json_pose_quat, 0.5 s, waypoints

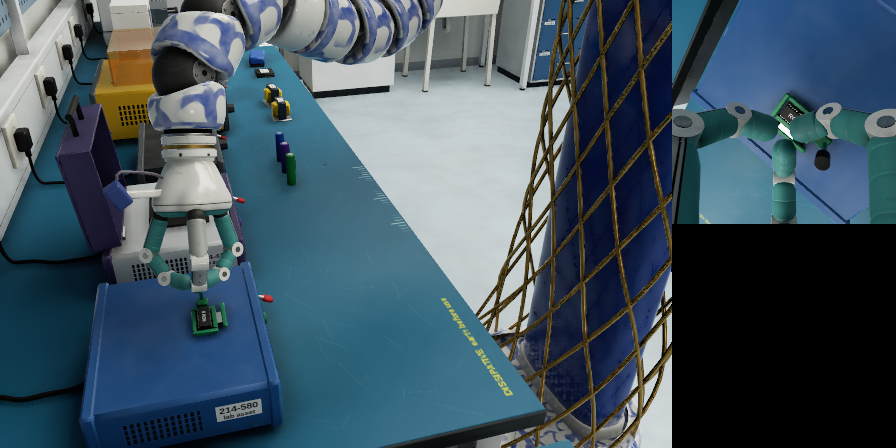R 744 343 924, 9 40 -91, 9 -91 -39, 11, tips 0 -14 131, 12 7 130, -12 7 130. Camera 729 914 1328, -22 -84 -50, -97 26 -1
{"arm": {"position": [0.744, 0.343, 0.924], "rotation": [0.204, -0.977, -0.035, -0.053], "gripper": 0.011, "thumb": [0.000, -0.014, 0.131], "index": [0.012, 0.007, 0.130], "middle": [-0.012, 0.007, 0.130]}}

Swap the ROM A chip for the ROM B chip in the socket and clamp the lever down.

{"arm": {"position": [0.762, 0.324, 0.949], "rotation": [0.094, -0.967, -0.161, -0.174], "gripper": 0.000, "thumb": [0.000, -0.009, 0.131], "index": [0.006, 0.003, 0.129], "middle": [-0.006, 0.003, 0.130]}}
